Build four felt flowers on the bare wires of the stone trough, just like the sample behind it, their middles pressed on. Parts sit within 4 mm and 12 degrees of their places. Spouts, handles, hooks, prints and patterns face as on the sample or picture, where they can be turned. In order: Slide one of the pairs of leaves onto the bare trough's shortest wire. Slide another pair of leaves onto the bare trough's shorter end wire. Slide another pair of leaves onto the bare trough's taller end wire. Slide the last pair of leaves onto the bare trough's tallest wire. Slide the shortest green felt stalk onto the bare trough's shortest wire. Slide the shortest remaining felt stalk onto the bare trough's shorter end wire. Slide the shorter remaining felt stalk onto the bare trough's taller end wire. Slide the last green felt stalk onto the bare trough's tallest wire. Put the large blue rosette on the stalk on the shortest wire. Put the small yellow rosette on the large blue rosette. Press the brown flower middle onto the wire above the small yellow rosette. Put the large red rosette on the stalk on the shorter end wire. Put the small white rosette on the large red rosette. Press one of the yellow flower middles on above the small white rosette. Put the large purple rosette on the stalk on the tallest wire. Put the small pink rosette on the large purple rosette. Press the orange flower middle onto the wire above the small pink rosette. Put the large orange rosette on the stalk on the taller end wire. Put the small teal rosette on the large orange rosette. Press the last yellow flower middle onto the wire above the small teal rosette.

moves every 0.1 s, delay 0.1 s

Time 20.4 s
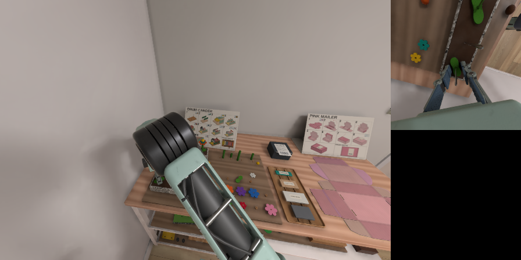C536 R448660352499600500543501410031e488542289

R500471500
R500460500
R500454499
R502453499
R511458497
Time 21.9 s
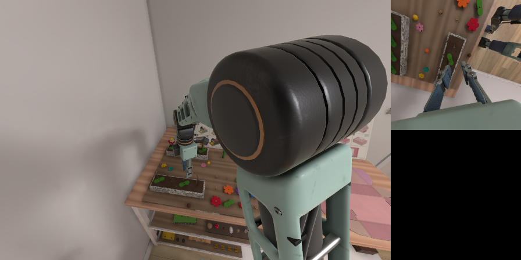C536 R492628340499600501544501410031e519513268

R551515485500499499500
R549518486
R548520486
R547524486
R545527487
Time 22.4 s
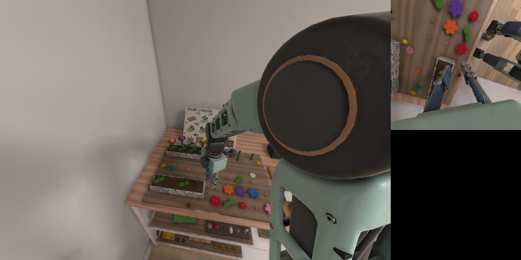C536 R520637333500600501545501411031e528510265

R542532488
R536535490
R527536493
R518535495
R508526498e497511524
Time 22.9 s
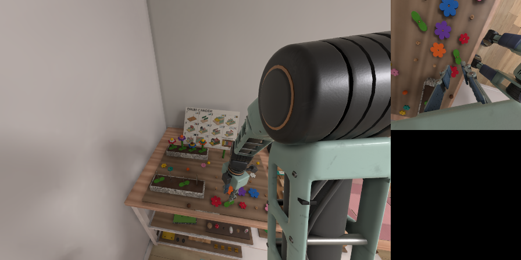C536 R541655327500600501545501411031e531514276

R503517499
R500510500
R500505500
R500502500
hold
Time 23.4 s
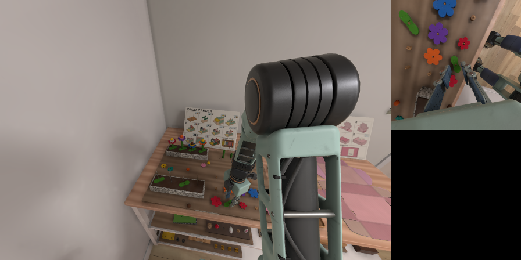C536 R543664326500600501545501411031e531518284

hold
R500503500
R500506500
R500510500
R500512500
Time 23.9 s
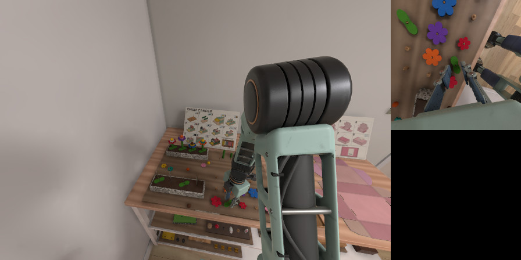C536 R544666326500600501545501411031e531519286

R500510500
R500507500
hold
hold
hold
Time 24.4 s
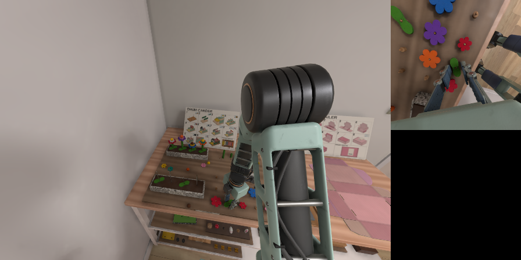C536 R544670326500600501545501411031e531521290

R500500500500500500482
hold
hold
hold
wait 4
R500494500
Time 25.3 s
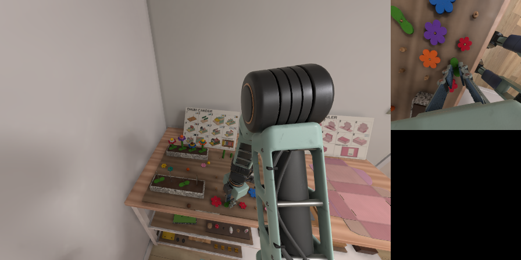C536 R544671326500600501545501411017e531521290

R499486500
R494476502
R488467505
R480461510
R472461513
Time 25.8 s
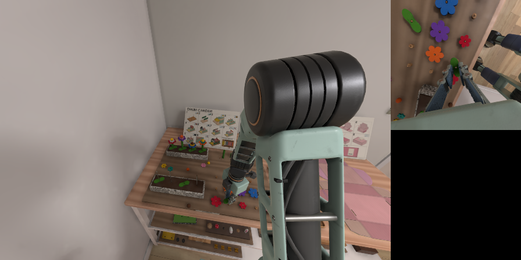C536 R541661327500600501545501411017e529516281

R467465516
R464468517
R461469518
R460471518
R461475518500501501500
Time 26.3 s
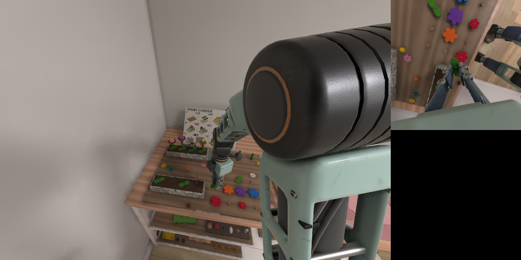C536 R523641336501600501545501411017e525512269

R462479518
R467487515
R475494512500500500500
R485502507
R493507503
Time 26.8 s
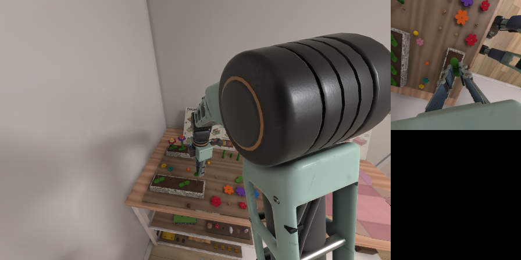C536 R504631344500600501544501410017e520514271

R498507501
R500504501
hold
hold
hold
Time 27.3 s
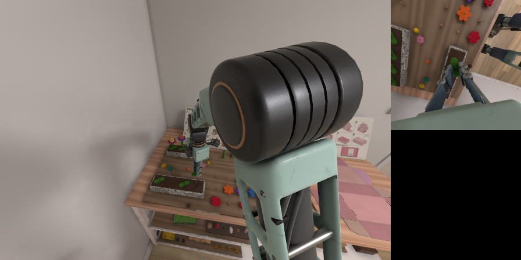C536 R502634345500600501544501410017e518515273

R500502500
R500504500
R500505500
R500505500
R500505500
R500505500
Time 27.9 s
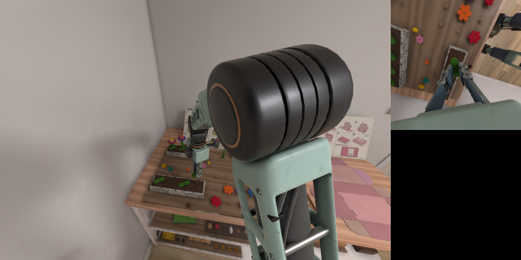C536 R502636345500600501544501410017e518515274

R500504500
hold
hold
hold
R500505500
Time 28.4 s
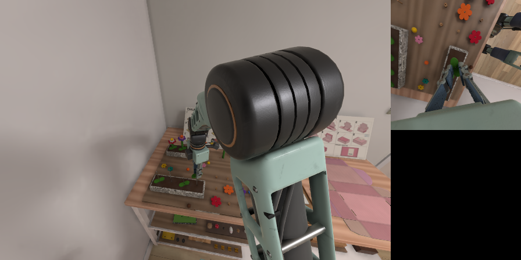C536 R502637345500600501544501410017e517516274

R500512500
R500522500
R500528500
R500531500
R500531501
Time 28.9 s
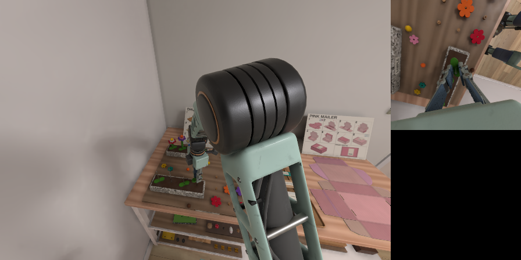C536 R502648345500600501544500410017e515519279

R500527500
R500523500
R501516500
R500509500500500500514
hold
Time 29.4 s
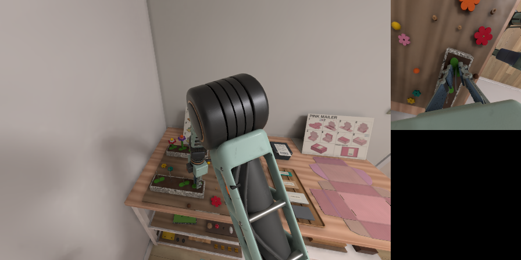C536 R502660345500600501544501410017e511524286

hold
hold
hold
hold
R500494500
R500486500
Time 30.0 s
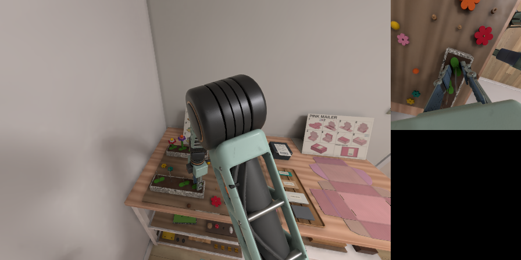C536 R502661345500600501544500410031e511525287

R500474500
R500463500
R500457500
R500457500500500500500
R502464501
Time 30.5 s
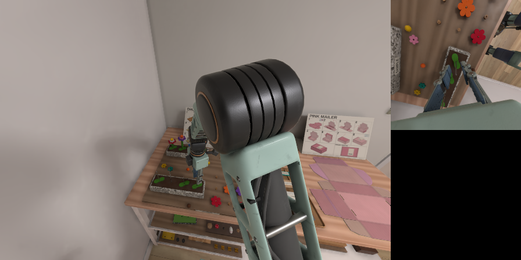C536 R502645345500600501544501410031e515518278

R504473501
R514486503499498500500
R526495507499496500500
R538503510500494500500
R546509511500493500500e508503512
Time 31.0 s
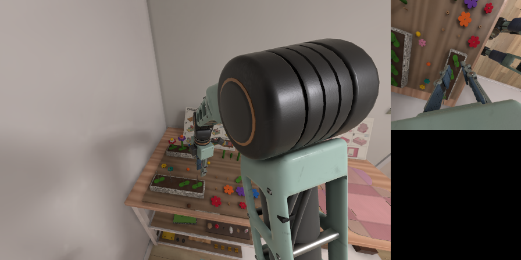C536 R508632346500600501547501412031e521514273

R549515512500493500500
R548518512500493500500
R547520512500494500500
R547521511500494499500
R546523511501493499500
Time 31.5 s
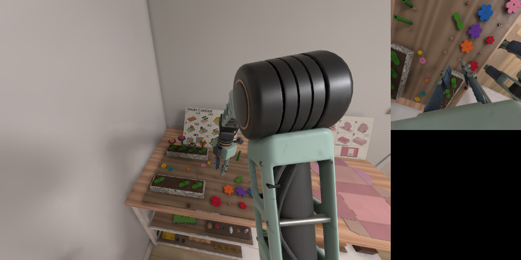C536 R534640353499600500558501418031e526518283

R545524511501493500500
R544526511501494500500
R540527511500494499500
R533527508500495499500
R525525506501497500500
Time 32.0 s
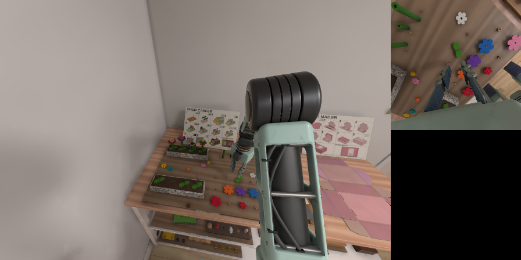C536 R558654359500600500567500426031e536526297

R515520503501498500500
R506514501
R500509501
R500505500
hold
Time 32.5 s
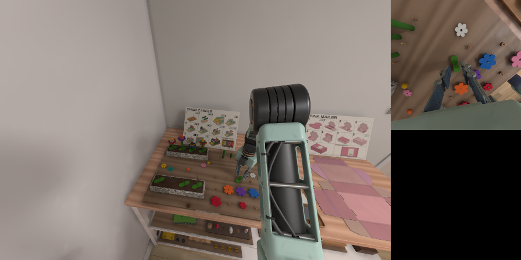C536 R566664361500600501570501429031e541532304

hold
hold
hold
R500506500500501500500
R500512500
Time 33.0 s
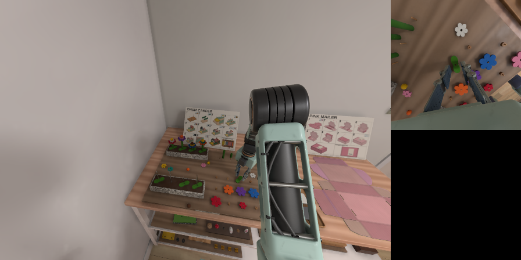C536 R566665361500600501570501428031e541532304

R500515500
R500512500
R500507500
hold
hold
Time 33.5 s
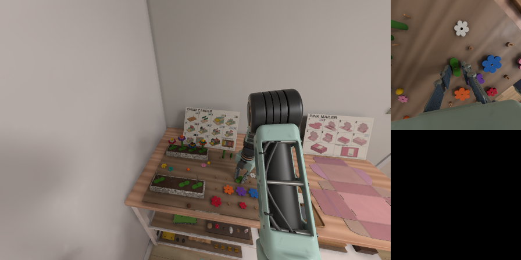C536 R566670361500600501569501428031e542535307

R499500500500500500482
hold
hold
hold
hold
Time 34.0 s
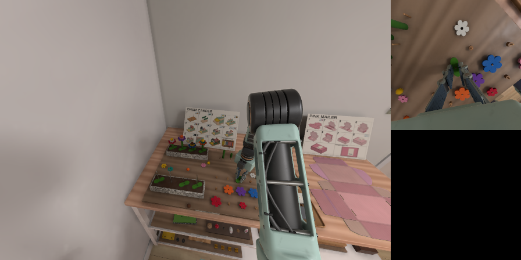C536 R565670361500600501569501428017e541535307

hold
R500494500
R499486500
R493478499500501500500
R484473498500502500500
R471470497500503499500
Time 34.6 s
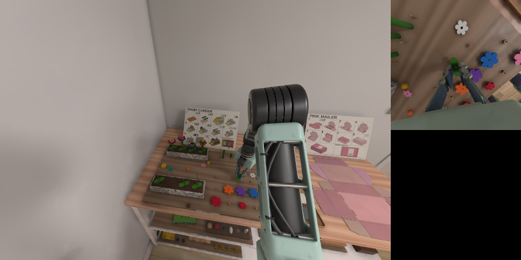C536 R563663361500600501568501427017e540532304

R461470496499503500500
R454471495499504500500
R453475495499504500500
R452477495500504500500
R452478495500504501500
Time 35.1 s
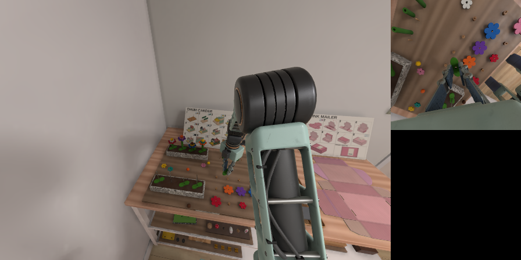C536 R540648358501600501563500423018e529523292

R451479495499504501500
R450480495499505500500
R449481495500505500500e481496484
R449481495500504501500
R450482495500504501500
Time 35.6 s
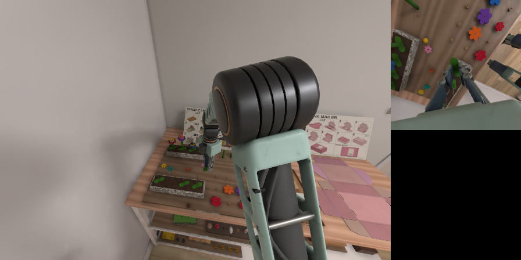C536 R513636355500600501556501417017e519519281

R450484495500505500500
R449485495500505500500
R447486495500504501500
R448488495500504501500
R450491495500504501500
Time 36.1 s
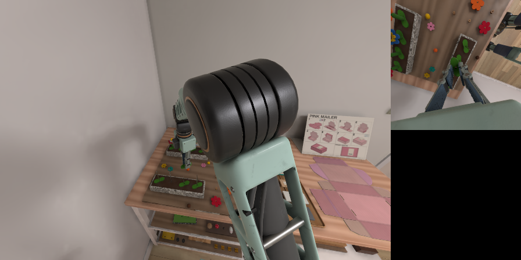C536 R485628352500600501549501413017e511519276

R457496496500504500500
R466500497500503500500
R479506498500502501500
R490510499
R498508500
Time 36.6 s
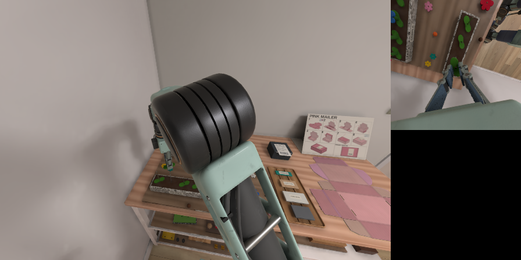C536 R466628349500600501544501410017e503522276

R500505500
hold
hold
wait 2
R500502500
R500504500
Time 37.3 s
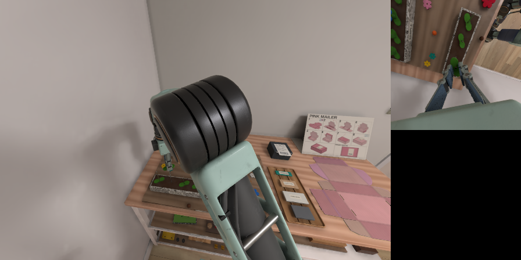C536 R466630349499600501544501410017e502523277

R500506500
R500505500
R500505500
R500505500
hold
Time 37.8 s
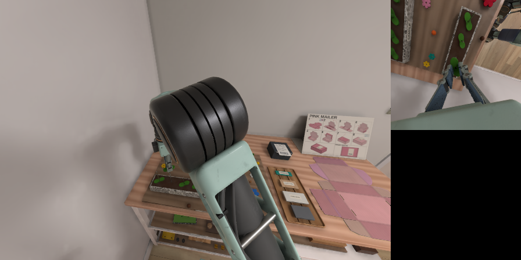C536 R466632349499600501544501410017e502524277

hold
hold
R500505500
R500511500
R500520500
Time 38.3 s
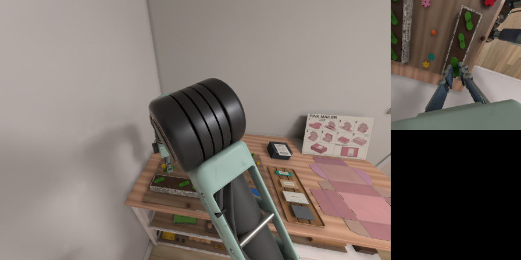C536 R466634349499600501544501410017e501524278

R500526500
R500529500
R499530500
R500530500
R500529500e490512507
